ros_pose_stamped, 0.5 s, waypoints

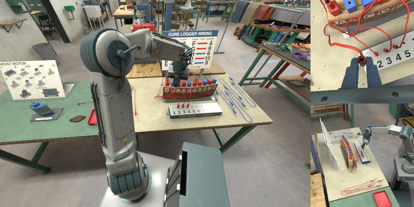R -57 -511 248, 2 -26 -97, -100 -1 -2, 12. Base. Head -77 47. Camera -58 72 680, 15 -66 -73, -97 -22 0
pose: {position: {x: -0.0571, y: -0.5109, z: 0.2479}, orientation: {x: 0.705, y: -0.697, z: 0.100, w: 0.084}}
gripper: {position: 0.0125}
base: {forward: 0.0000, left: 0.0000, turn_left: 0.000}
head: {pan: -1.344, tilt: 0.821}

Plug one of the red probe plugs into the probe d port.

pose: {position: {x: -0.1238, y: -0.6015, z: 0.2609}, orientation: {x: 0.682, y: -0.657, z: 0.236, w: 0.218}}
gripper: {position: 0.0000}
base: {forward: 0.0001, left: 0.0000, turn_left: 0.000}
